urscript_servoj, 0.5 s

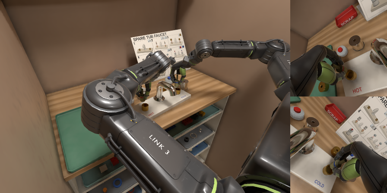R joints 114 60 -105 109 74 -67 53, 522 -269 96, 0 0 -100, 100 0 0, 16, tips 15 32 124, 24 64 125, 6 63 125, -10 40 60, -21 40 54. L joints 109 9 -100 84 73 -77 79, 551 -40 101, 0 1 -100, -100 -1 0, 17, tips 15 -30 124, 24 -61 125, 7 -62 125, -10 -40 61, -21 -40 55. Torso joints 308. Base. Camera 111 354 505, 60 -56 -57, -69 -72 -1
servoj([1.9819, 1.0431, -1.8355, 1.8948, 1.2924, -1.1758, 0.9216]) # right
rq_move(211) # right
set_thumb([0.015, 0.032, 0.124]) # right
set_index([0.024, 0.064, 0.125]) # right
set_middle([0.006, 0.063, 0.125]) # right
set_ring([-0.010, 0.040, 0.060]) # right
set_little([-0.021, 0.040, 0.054]) # right
servoj([1.8979, 0.1539, -1.7426, 1.4654, 1.2720, -1.3390, 1.3852]) # left
rq_move(211) # left
set_thumb([0.015, -0.030, 0.124]) # left
set_index([0.024, -0.061, 0.125]) # left
set_middle([0.007, -0.062, 0.125]) # left
set_ring([-0.010, -0.040, 0.061]) # left
set_little([-0.021, -0.040, 0.055]) # left
set_torso([0.308])
set_base([0.000, 0.000, 0.0000])

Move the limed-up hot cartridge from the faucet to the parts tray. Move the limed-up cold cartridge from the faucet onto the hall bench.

servoj([1.9310, 0.7498, -1.8265, 1.4764, 1.3642, -1.1354, 0.8499]) # right
rq_move(252) # right
set_thumb([0.016, 0.043, 0.120]) # right
set_index([0.023, 0.057, 0.123]) # right
set_middle([0.006, 0.058, 0.123]) # right
set_ring([-0.010, 0.041, 0.057]) # right
set_little([-0.022, 0.042, 0.051]) # right
servoj([1.8284, 0.0464, -1.7238, 0.9487, 1.3229, -1.2528, 1.0276]) # left
rq_move(252) # left
set_thumb([0.016, -0.044, 0.120]) # left
set_index([0.023, -0.054, 0.123]) # left
set_middle([0.006, -0.054, 0.123]) # left
set_ring([-0.010, -0.041, 0.057]) # left
set_little([-0.021, -0.041, 0.052]) # left
set_base([0.000, 0.000, 0.0002])
